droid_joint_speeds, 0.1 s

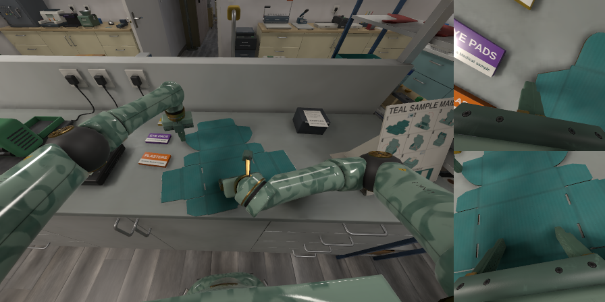R joints 69 29 -96 128 53 -111 127, 428 -59 18, 65 10 -75, 15 -99 0, 94. L joints 85 9 -78 42 102 -101 72, 647 146 25, 6 3 -100, 16 -99 -2, 0. Torso joints 309. Base. Head -5 49. Camera 153 -6 483, 66 -6 -75, -8 -100 0

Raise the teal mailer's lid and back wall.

[0.00, -0.01, 0.00, 0.00, 0.00, -0.01, 0.01, 0.14, 0.11, -0.06, 0.03, 0.00, 0.09, -0.16, 0.12, 1.00, 0.000, 0.000, 0.000, 0.00, 0.00, 0.00]
